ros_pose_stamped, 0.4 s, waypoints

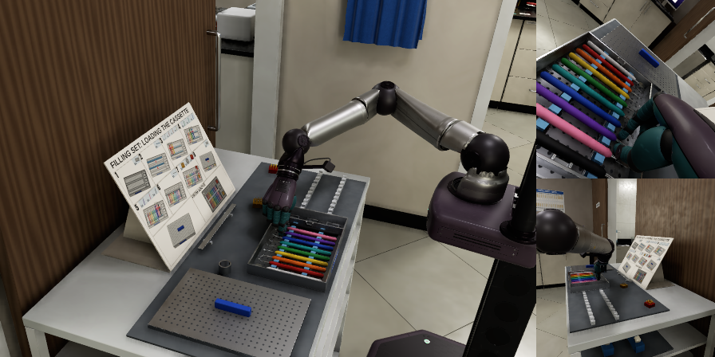R 488 285 889, -1 11 -99, -15 98 11, 0, tips 16 35 125, 16 58 126, 6 44 66, -10 41 59, -21 40 54. Base. Camera 58 1297 1646, 38 -79 -48, -89 -45 5
pose: {position: {x: 0.4883, y: 0.2849, z: 0.8886}, orientation: {x: 0.073, y: -0.996, z: -0.053, w: 0.002}}
gripper: {position: 0.0001}
thumb: {thumb_x: 0.0156, thumb_y: 0.0355, thumb_z: 0.1246}
index: {index_x: 0.0158, index_y: 0.0575, index_z: 0.1260}
middle: {middle_x: 0.0063, middle_y: 0.0436, middle_z: 0.0665}
ring: {ring_x: -0.0096, ring_y: 0.0409, ring_z: 0.0592}
little: {little_x: -0.0215, little_y: 0.0400, little_z: 0.0536}
base: {forward: 0.0000, left: 0.0000, turn_left: 0.000}

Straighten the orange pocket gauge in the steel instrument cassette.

pose: {position: {x: 0.4857, y: 0.2857, z: 0.8988}, orientation: {x: 0.073, y: -0.997, z: -0.035, w: 0.003}}
gripper: {position: 0.0000}
thumb: {thumb_x: 0.0147, thumb_y: 0.0355, thumb_z: 0.1246}
index: {index_x: 0.0154, index_y: 0.0576, index_z: 0.1264}
middle: {middle_x: 0.0062, middle_y: 0.0436, middle_z: 0.0663}
ring: {ring_x: -0.0097, ring_y: 0.0406, ring_z: 0.0597}
little: {little_x: -0.0212, little_y: 0.0400, little_z: 0.0535}
base: {forward: 0.0000, left: 0.0002, turn_left: 0.000}
